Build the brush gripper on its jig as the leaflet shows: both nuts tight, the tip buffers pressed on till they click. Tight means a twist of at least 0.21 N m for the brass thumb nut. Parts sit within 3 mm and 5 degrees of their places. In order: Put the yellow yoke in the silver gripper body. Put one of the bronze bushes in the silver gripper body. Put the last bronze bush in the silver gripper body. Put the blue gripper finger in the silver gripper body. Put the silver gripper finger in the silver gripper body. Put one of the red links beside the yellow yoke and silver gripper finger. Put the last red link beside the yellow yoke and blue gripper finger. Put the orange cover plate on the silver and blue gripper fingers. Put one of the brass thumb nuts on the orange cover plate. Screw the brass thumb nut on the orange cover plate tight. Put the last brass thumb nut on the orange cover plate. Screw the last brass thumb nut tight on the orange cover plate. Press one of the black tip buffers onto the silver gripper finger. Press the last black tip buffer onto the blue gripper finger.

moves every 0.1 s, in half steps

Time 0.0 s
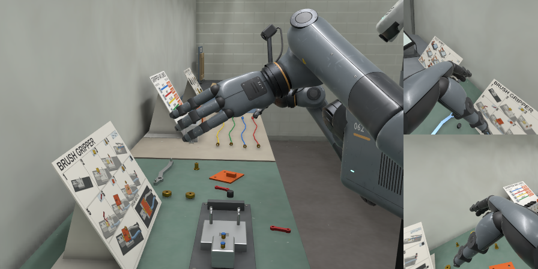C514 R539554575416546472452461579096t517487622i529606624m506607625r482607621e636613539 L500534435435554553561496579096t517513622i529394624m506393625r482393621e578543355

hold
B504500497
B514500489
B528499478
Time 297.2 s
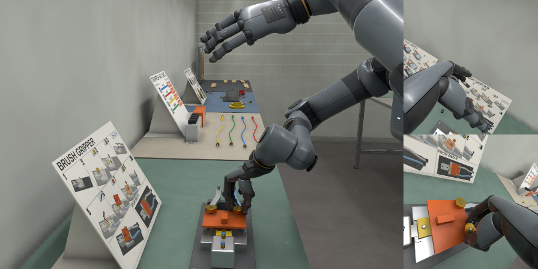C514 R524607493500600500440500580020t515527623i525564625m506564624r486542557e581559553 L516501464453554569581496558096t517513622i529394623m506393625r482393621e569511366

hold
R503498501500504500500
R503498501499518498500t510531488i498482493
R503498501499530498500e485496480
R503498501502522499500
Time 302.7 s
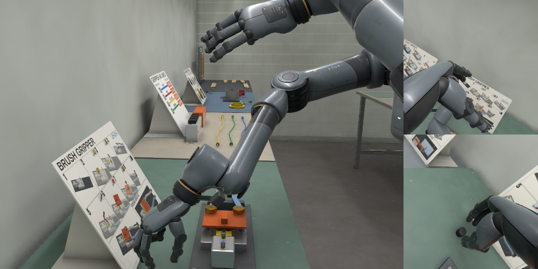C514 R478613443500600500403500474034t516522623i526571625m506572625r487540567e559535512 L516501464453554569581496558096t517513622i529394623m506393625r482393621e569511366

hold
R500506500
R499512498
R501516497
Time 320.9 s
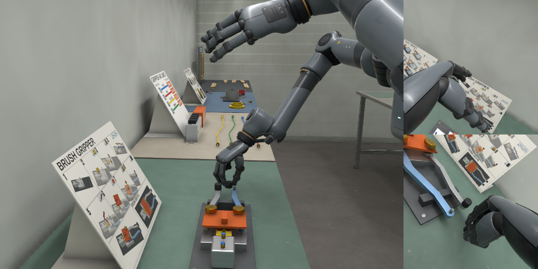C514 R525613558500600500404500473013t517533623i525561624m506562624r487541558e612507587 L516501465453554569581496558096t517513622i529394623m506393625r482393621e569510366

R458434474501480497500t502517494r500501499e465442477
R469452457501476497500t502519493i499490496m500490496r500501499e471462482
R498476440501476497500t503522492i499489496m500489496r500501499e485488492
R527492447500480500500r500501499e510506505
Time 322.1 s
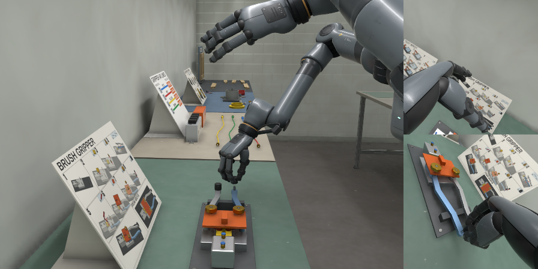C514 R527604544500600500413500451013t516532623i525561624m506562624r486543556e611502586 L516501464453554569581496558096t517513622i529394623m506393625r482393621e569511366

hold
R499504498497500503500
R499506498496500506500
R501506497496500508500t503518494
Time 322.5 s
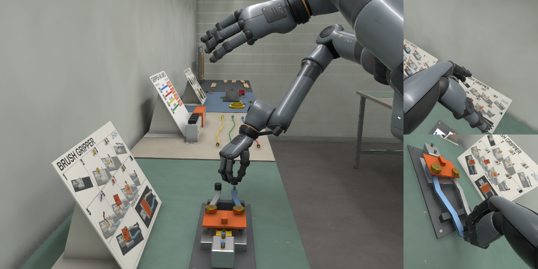C514 R527605544498600499413498450013t516532623i525561624m506562624r486543556e612503587 L516501464453554569581496558096t517513622i529394623m506393625r482393621e569511366

R503506497496500508500
hold
Rt503517495
hold
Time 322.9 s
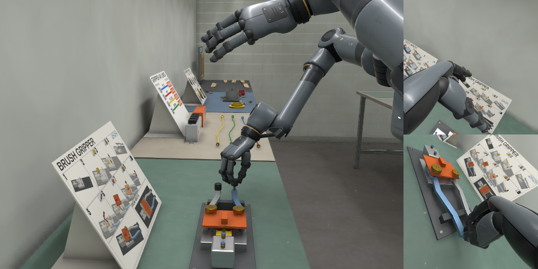C514 R528606543495600497413495450013t517532623i525561624m506562624r486543556e614506588 L517501465453554569581496558096t517513622i529394623m506393625r482393621e569511366

hold
hold
hold
hold
R500500500502500499500
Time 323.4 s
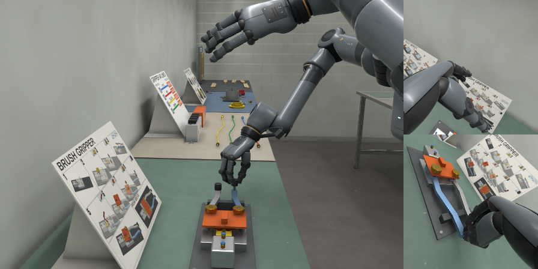C514 R528606543495600498413495450013t517532623i525561624m506562624r486543556e614506588 L516501464453554569581496558096t517513622i529394623m506393625r482393621e569511366

hold
hold
R502498499
hold
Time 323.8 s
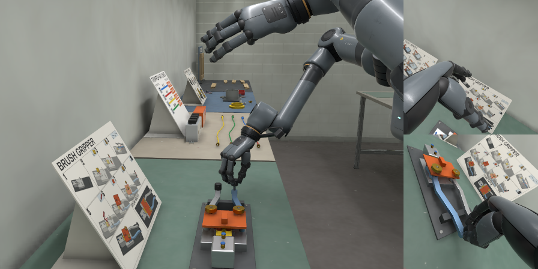C514 R528606543496600498413495450013t517532623i525561624m506562624r486543556e614506587 L516501464453554569581496558096t517513622i529394623m506393625r482393621e569511366

hold
R500500500
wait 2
R500500500501500497500
R500502500501500496500
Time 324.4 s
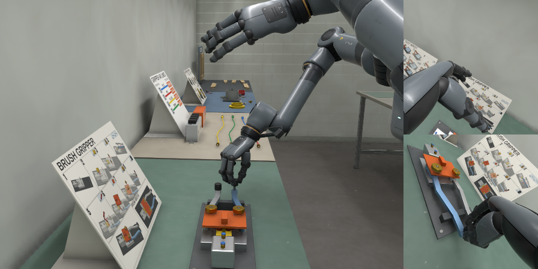C514 R528606543497600499413496451013t517532623i525561624m506562624r486543556e613505587 L516501465453554569581496558096t517513622i529394623m506393625r482393621e569511366

hold
R500504500
hold
R500502500
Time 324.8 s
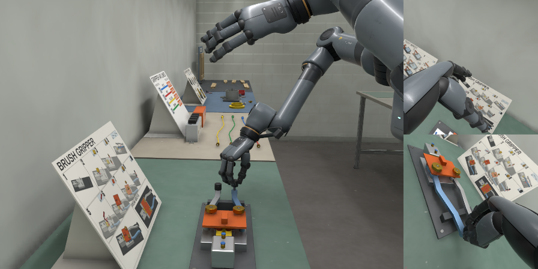C514 R528606543497600498413497450013t517532623i525561624m506562624r486543556e612505587 L516501464453554569581496558096t517513622i529394623m506393625r482393621e569511366

R500504500
R500504500
R500506500
R500508500
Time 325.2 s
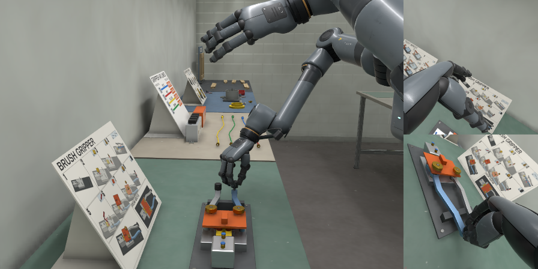C514 R528608543498600498413497450013t517532623i525561624m506562624r486543556e612506587 L516501464453554569581496558096t517513622i529394623m506393625r482393621e569511366

R500510500
R500508500t501517494m500492497
hold
hold
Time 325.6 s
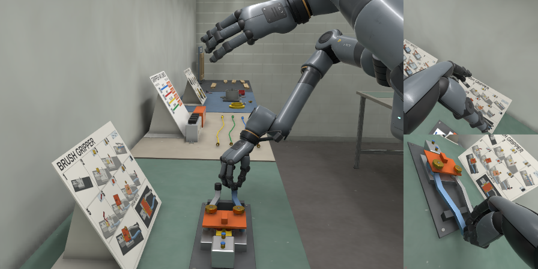C514 R528609543498600498413497450013t516533623i525561624m506562624r486543556e612507587 L516501464453554569581496558096t517513622i529394623m506393625r482393621e569511366

hold
hold
R500502500500502500500
R502504499501502502500t503518494i499491497m500491496
R502504499
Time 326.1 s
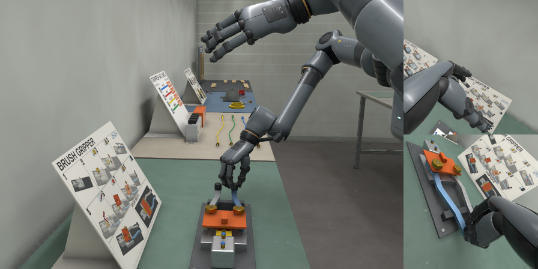C514 R528609543497600499413497451013t516533623i525561624m506562624r486543556e612508587 L516501464453554569581496558096t517513622i529394623m506393625r482393621e569511366

R500504500
R500504500
R500506500
R500506500t503521492i499489496m500489495
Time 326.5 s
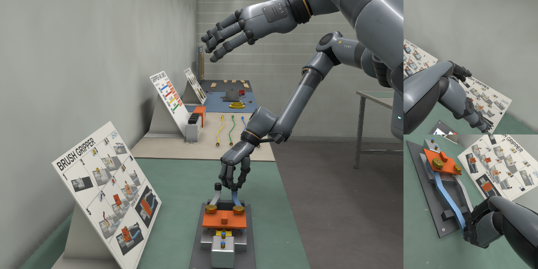C514 R528610543497600499413496451013t516532623i525561624m506562624r486543556e612509588 L517501464453554569581496558096t517513622i529394623m506393625r482393621e569510366

R500506500t504524491i499488496m500488495
Rt504527489i499487495m500487494
hold
R500502500
R500498500
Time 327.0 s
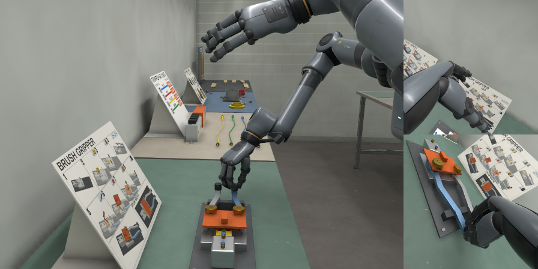C514 R528610543497600499413496451012t516533623i525561624m506562624r486543556e612509588 L517501464453554569581496558096t517513622i529394623m506393625r482393621e569511366

R500494500
R500492500
hold
R502496499
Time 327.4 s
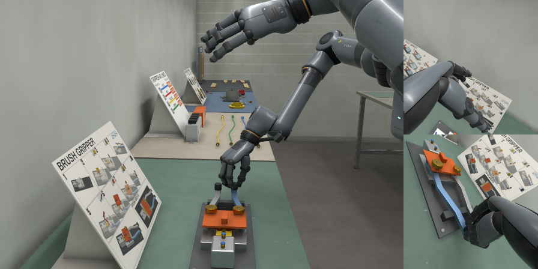C514 R528609543497600499413497451012t516533623i525561624m506562624r486543556e612508588 L516501464453554569581496558096t517513622i529394623m506393625r482393621e569511366

hold
R500498500
hold
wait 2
R502502499497498499500
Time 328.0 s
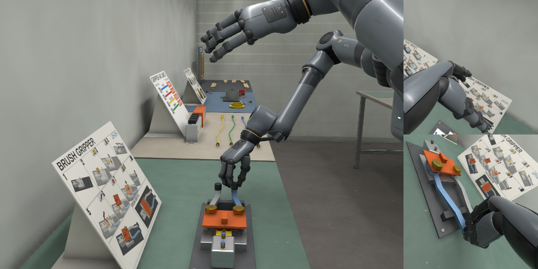C514 R528609543497600499413497451012t516533623i525561624m506562624r486543556e613508588 L516501464453554569581496558096t517513622i529394623m506393625r482393621e569510366

R502504499
R500504500499500498500
R500504500499500498500
R500502500
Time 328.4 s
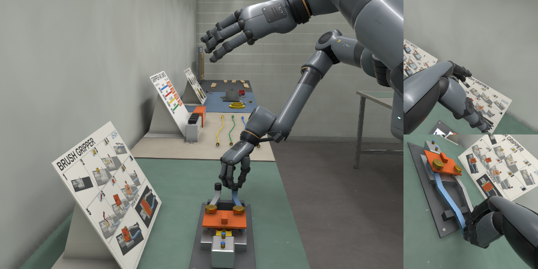C514 R528610543498600497413497451012t516533623i525561624m506562624r486543556e612507587 L516501464453554569581496558096t517513622i529394623m506393625r482393621e569511366

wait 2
Rt503520493i499490497m500490496
Rt501507498i500497499m500497499
Rt500499500i500501500m500501500
Rt500499500i500501500m500501500
Rt500499500i500501500m500501500
Rt500498500i500502500m500502500
Rt500495500i500505500m500504500r500499502
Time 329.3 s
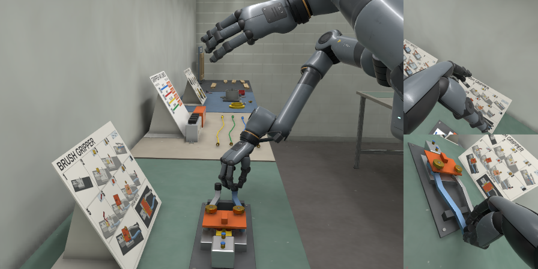C514 R528610543498600497413497450018t516530623i525564625m506565625r486543556e612507587 L516501464453554569581496558096t517513622i529394623m506393625r482393621e569511366

Rt500494500i501506500m500505500r500499505
Rt501496500i500503500m500503500r500497506
Rt501499500m500501500r500498506
Rm500499500r500499505
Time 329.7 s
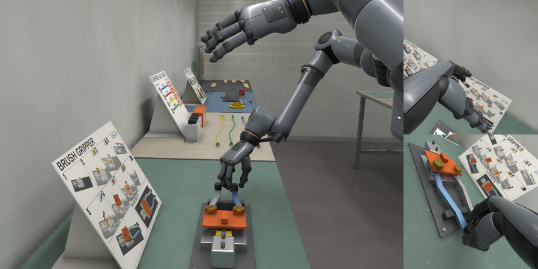C514 R528610543498600497413497450027t517525623i525568625m506569624r487540562e612507587 L516501464453554569581496558096t517513622i529394623m506393625r482393621e569511366

Rr500500504
hold
hold
hold
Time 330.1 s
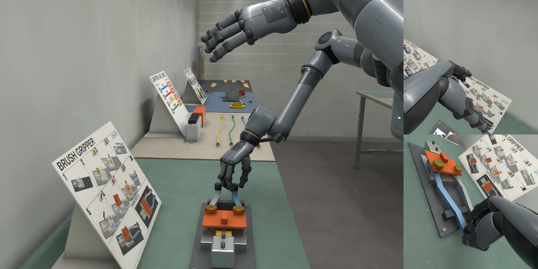C514 R528610543498600497413497450026t517525623i525568625m506568624r487540566e611507587 L516501464453554569581496558096t517513622i529394623m506393625r482393621e569511366

Re505506503
Re512516505
hold
Re512516505
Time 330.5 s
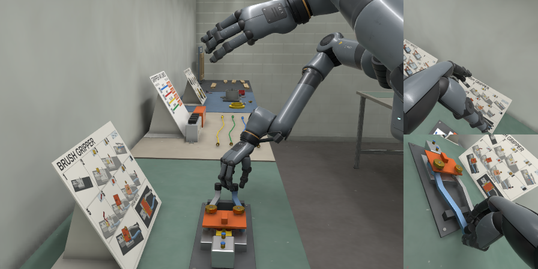C514 R528610543498600498413497450026t517525623i525568625m506568624r487540566e613510588 L516501464453554569581496558096t517513622i529394623m506393625r482393621e569511366

R499498498e514522506
Re514522506
Re514524504
Re516524505
